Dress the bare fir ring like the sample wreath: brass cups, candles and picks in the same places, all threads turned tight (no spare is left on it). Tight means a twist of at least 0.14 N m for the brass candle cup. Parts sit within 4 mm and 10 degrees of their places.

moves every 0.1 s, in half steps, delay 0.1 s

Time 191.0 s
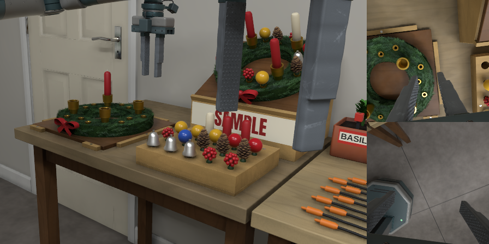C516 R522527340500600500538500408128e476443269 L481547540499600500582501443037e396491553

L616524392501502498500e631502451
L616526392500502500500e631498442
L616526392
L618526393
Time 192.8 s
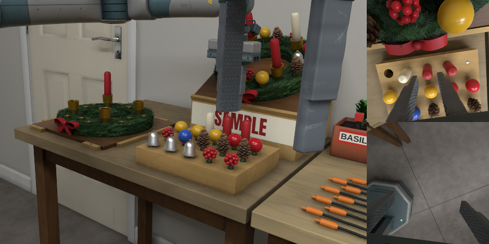C516 R522527340500600500538500408128e476444269 L534559493500600500581500441037e453494519

L496498505
hold
hold
hold
hold
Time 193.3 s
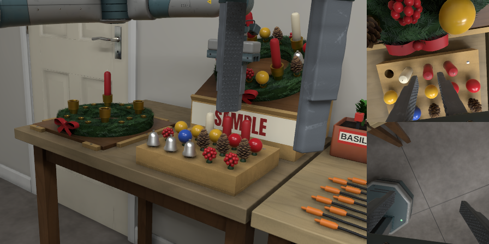C516 R522527340500600500538500408128e476444269 L534559493500600500581500441037e453494520

L496510500
L496524500
L495552502
L497572503
L497582501
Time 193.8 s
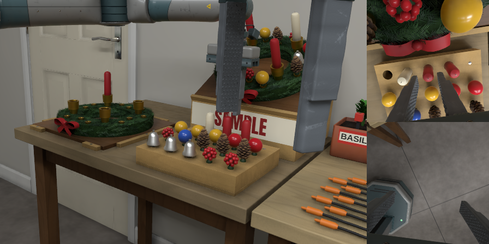C516 R522527339500600500538500408128e476444269 L534563493499600500581500441037e453496520

L497576501
L496554500
hold
hold
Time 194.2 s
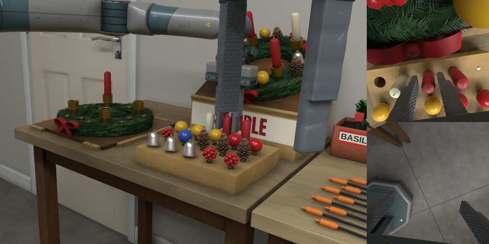C516 R522527340500600500538500408128e476444269 L534575493499600500581500441037e453503520

L497500501501500498463
hold
hold
L497498501
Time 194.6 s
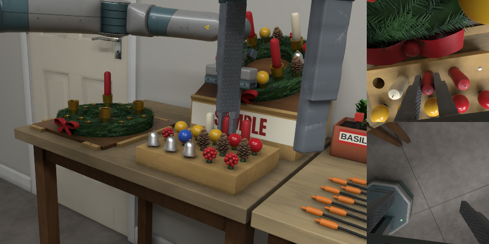C516 R522527339500600500538500408128e476444269 L534575493500600500581500441022e453503520

L497496501
L497486501
L497474501
L497452501
L497434501
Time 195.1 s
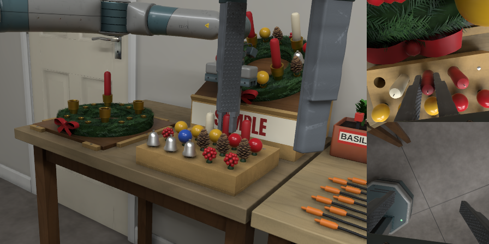C516 R522527340500600500538500408128e476444269 L534572493500600500581500441022e453502520

L497418501
L496408500
L489394504
L481382509
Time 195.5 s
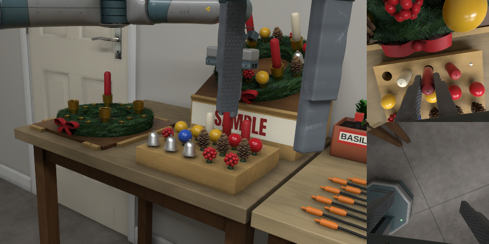C516 R522527340500600500538500408128e476444269 L534559493500600500581500441022e452495520

L470366513
L456362520e473424516
L429390532
L397428548
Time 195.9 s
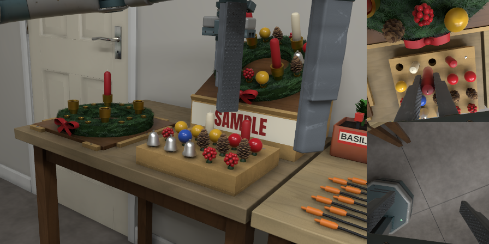C516 R522527339500600500538500408128e476444269 L528540496501600500581500441022e448484523

L372470561
L360494569
L353508570
L351512569
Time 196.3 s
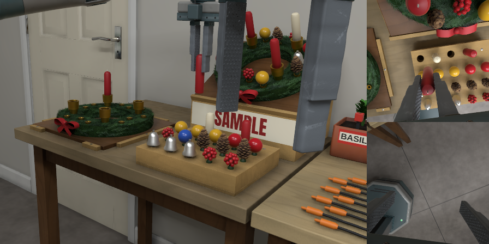C516 R522527340500600500538500408128e476444269 L512536504501600501581499441022e436482534

L351514569
L351514569
L351516569e358522562
L351516569e354518553
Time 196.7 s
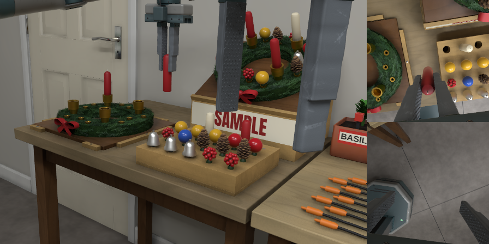C516 R522527340500600500538500408128e476444269 L489538514501600501581499441022e415485546

L352516567
L352516567
L352514567
L352512567499500502500
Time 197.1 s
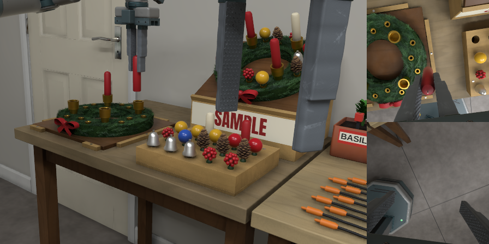C516 R522527340500600500538500408128e476444269 L467541524501600500581500441022e392489554

L352512567
L352514567
L352514567
L354514566
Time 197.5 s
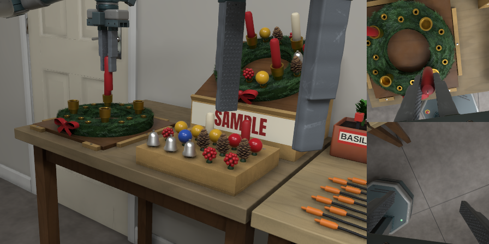C516 R522527340500600500538500408128e476444269 L442543536501600500581499441022e361495556

L360512564
L368512559
L393508548
L422506533
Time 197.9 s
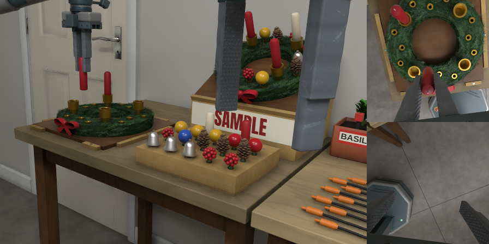C516 R521527340500600500538500408128e477444269 L422545545500600500581499441022e339499551

L454502519
hold
L490498502
hold
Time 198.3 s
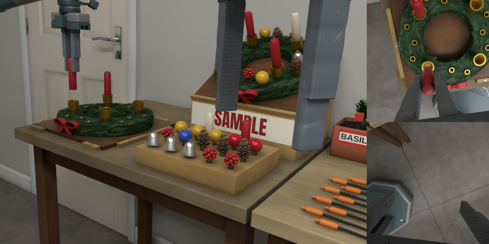C516 R522527340500600500538500408128e477443269 L416546548500600500581500441022e334500549

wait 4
L501498498
L502498496
hold
hold
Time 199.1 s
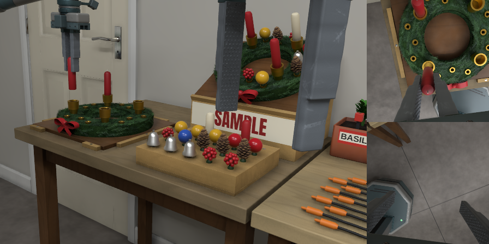C516 R522527340500600500538500408128e477443269 L416546548500600500581500441022e334500549

hold
hold
L499528497
L499556497
L497572497
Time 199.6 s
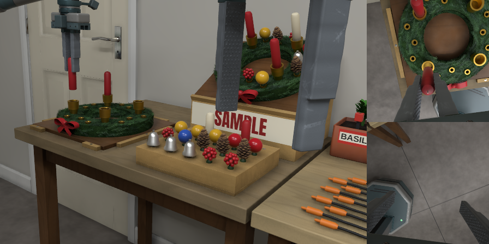C516 R522527340500600500538500408128e477443269 L416548548500600500581500441022e333500549

L496568498
L498556499
L498542499
L499528497
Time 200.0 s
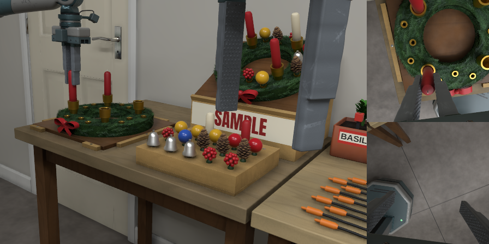C516 R522527340500600500538500408128e477444269 L416557548500600500581500441022e332501549

hold
hold
hold
hold
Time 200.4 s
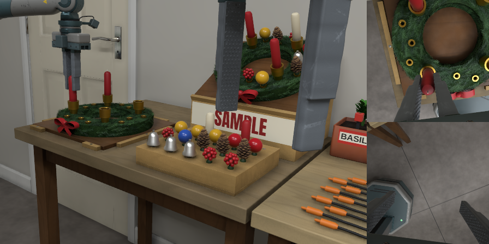C516 R522527340500600500538500408128e477443269 L416561547500600500581500441022e332501548

L498502499500500500512
hold
hold
hold
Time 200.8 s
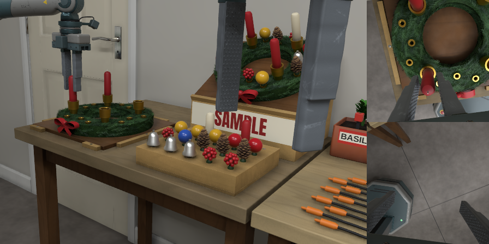C516 R522527340500600500538500408128e477444269 L416561548500600500581500441034e332501548

L499488497
L499472497
L498444499
L498408499
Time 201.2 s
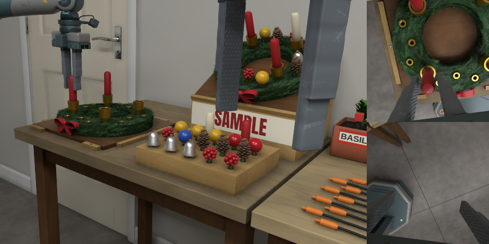C516 R522527340500600500538500408128e477443269 L416558548500600500581500441034e332501548

L510386493
L531380485
L561406471
L595450455e611472530
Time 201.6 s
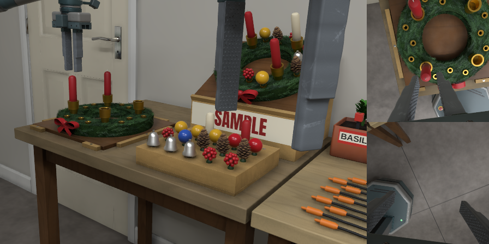C516 R521527340500600500538500408128e477443269 L418543547500600500581500441034e335499550

L619490444499500502503e629470529
L635514438e640468525
L639524435e645474519
L642526432
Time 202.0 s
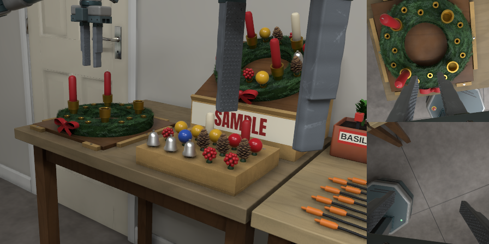C516 R522527340500600500538500408128e477443269 L439541538499600500581501441037e359494555

L642526432
L642528432
L644528433
L644528433
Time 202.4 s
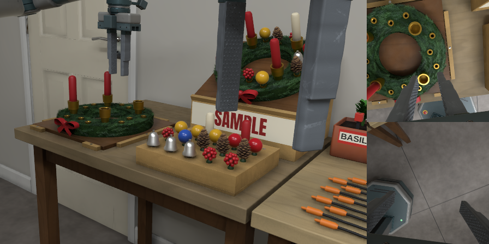C516 R522527340500600500538500408128e477443269 L461546528499600500581501441037e382492556

L644528433
L642528432e649498461
L642528432
L644528433
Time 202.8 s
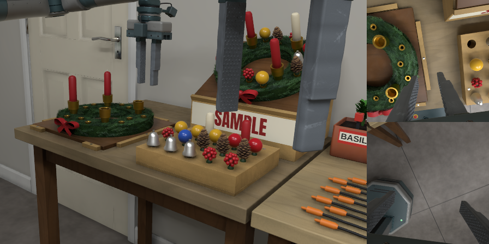C516 R522527340500600500538500408128e476443269 L480550520499600500581501441037e400492552

L643528435
L643528435
L640528436
L635528438
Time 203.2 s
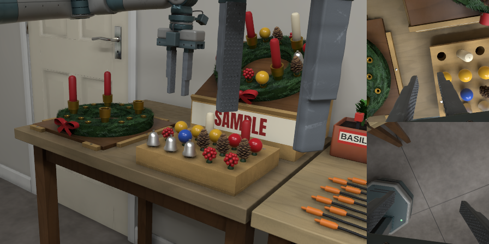C516 R522527340500600500538500408128e476444269 L503554510499600500581501441037e422492544

L617524445
L590516459
L558510473
hold
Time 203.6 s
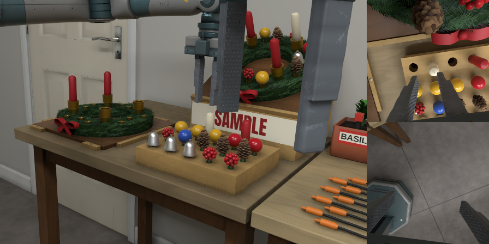C516 R522528340500600500538500408128e476444269 L521558502499600500581501441037e440494532

hold
hold
hold
hold
hold
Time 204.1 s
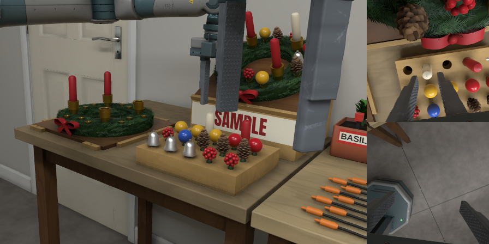C516 R522527340500600500538500408128e476444269 L523559501500600500581500441037e443495529

hold
L497498503
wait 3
L497510503
L497524503
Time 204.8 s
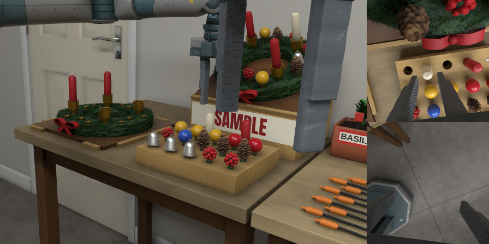C516 R522527340500600500538500408128e476444269 L523559501500600500581500441037e443495530

L497552503
L497572503499500497500
L495582502
L496576500
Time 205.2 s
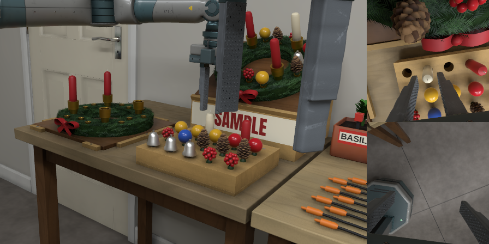C516 R522527340500600500538500408128e476444269 L523566501500600500581500441037e442500530

L497552501
L498530499
hold
L497502501500500500463
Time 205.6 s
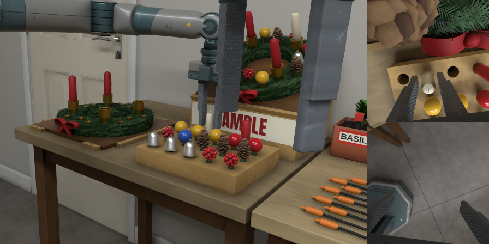C516 R522527340500600500538500408128e476444269 L523575501500600500581499441037e442504531

hold
L497498501
hold
L498496499
L498486499
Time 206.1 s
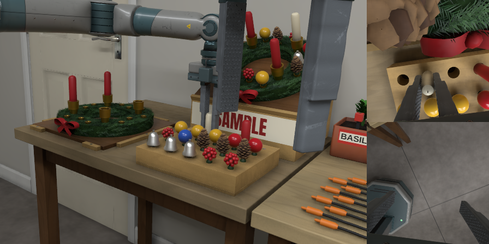C516 R522527340500600500538500408128e476444269 L523575501500600500581500441022e442504531

L498472499
L497452501e505472498
Re506494507 L497434501e503462497
L497418501
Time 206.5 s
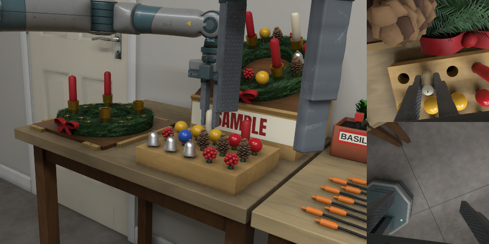C516 R522527340500600500538500408128e476444269 L523572501500600500581500441022e442502531

L494414504
L474422523
L451436546
L423454575
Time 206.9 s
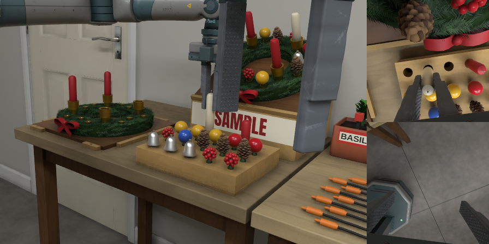C516 R522527340500600500538500408128e476443269 L522560502501600500581499441022e442495531

L405464595
L394470606
L387472610
L385472611
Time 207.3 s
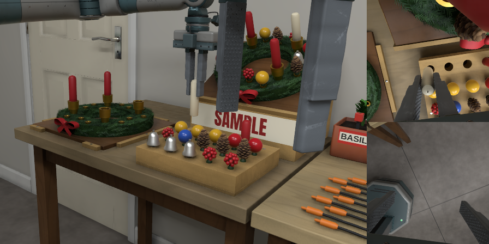C516 R522527340500600500538500408128e476443269 L508553516501600500581499441022e424493543

L385472611e384492553
L384472612e380490547
L384474612
L387474610
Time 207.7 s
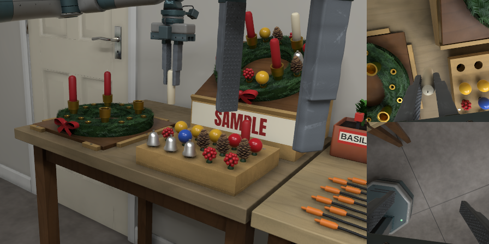C516 R522527340500600500538500408128e476443269 L490549533501600500581499441022e404491551

L392478605
L403482595
L418488580
L438494560
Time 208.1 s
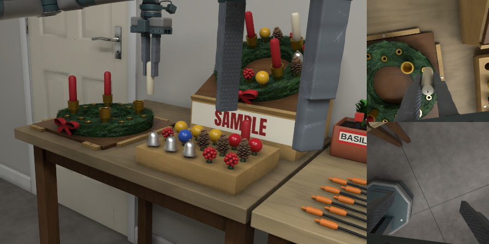C516 R522527340500600500538500408128e476443269 L476546547501600499581499441022e392492554

L458496540
L475498522
L487498510
hold
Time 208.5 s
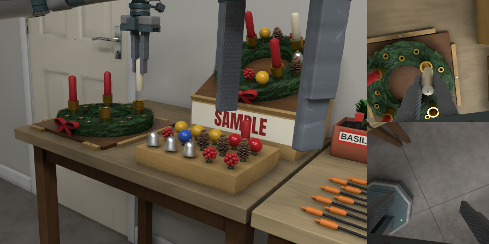C516 R522527340500600500538500408128e476443269 L468546555500600499581499441022e384493556

hold
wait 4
L499498497
L500498496
hold
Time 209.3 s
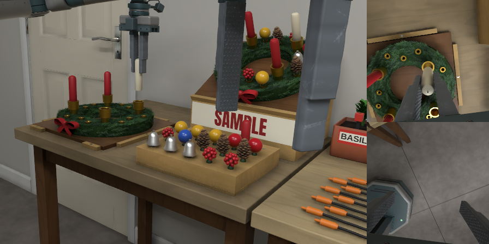C516 R522527340500600500538500408128e476443269 L468546556500600500581499441022e383493556

hold
hold
hold
L498526499
L497556501
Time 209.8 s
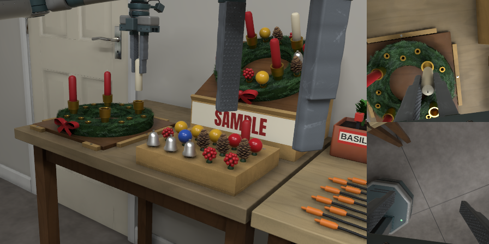C516 R522527340500600500538500408128e476443269 L468546555500600500581499441022e383493556

L497572501
L497568501
L498554499
L498542499e500506500
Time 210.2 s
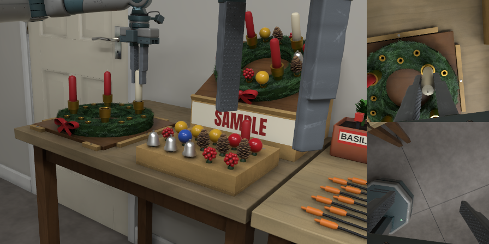C516 R522527340500600500538500408128e476443269 L468556556500600499581500441022e383496556

L499528497e500502500
Le504502500
hold
hold
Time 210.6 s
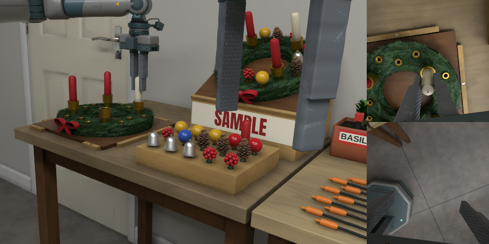C516 R522527340500600500538500408128e476443269 L468560556500600500581500441022e382497556

hold
hold
L498502499500502500512
hold
hold
